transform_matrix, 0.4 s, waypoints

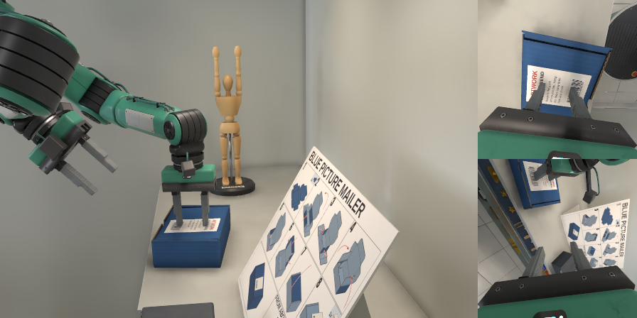R 431 -45 993, 71 -6 -71, 70 -7 71, 50. L 581 111 843, 1 0 -100, -100 9 -1, 46. Base. Camera 686 -1003 1266, 0 97 -25, 100 -1 -3
right matrix: 0.086 0.702 0.707 0.431 0.996 -0.067 -0.055 -0.045 0.008 0.709 -0.705 0.993; gripper: 0.050
left matrix: -0.088 -0.996 0.013 0.581 -0.996 0.088 0.005 0.111 -0.006 -0.013 -1.000 0.843; gripper: 0.046
base: 0.000 0.000 0.000

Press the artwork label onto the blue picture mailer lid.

right matrix: 0.082 0.703 0.706 0.433 0.997 -0.062 -0.054 -0.045 0.006 0.708 -0.706 0.991
left matrix: -0.088 -0.995 0.047 0.579 -0.996 0.088 -0.003 0.109 -0.001 -0.047 -0.999 0.849; gripper: 0.047
base: 0.001 0.000 0.000
